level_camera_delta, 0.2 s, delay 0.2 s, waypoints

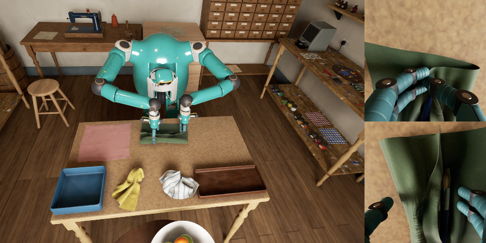R -98 965 885, 0 100 0, 2 0 100, 94, tips 0 -56 146, 12 55 147, -12 55 147. L 71 965 933, -2 100 -1, 14 0 -99, 0, tips 0 3 144, 12 -2 146, -12 -3 146. Base. Camera 1000, 5 69 72, 100 -7 0

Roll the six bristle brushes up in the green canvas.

R499512493500501500496t500503500i500498500m500498500 L500500500500500500501t500494497i500506497m500505498 B499500500
